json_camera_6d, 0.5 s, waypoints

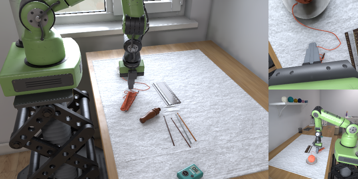R -15 -19 1037, -4 67 74, 99 -7 12, 0. Camera 584, 0 -83 -56
{"arm": {"position": [-0.015, -0.019, 1.037], "rotation": [-0.132, -0.739, 0.660, 0.990, -0.071, 0.118], "gripper": 0.000}}

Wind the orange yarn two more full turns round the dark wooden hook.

{"arm": {"position": [-0.017, -0.017, 1.038], "rotation": [-0.133, -0.740, 0.660, 0.990, -0.072, 0.119], "gripper": 0.012}}
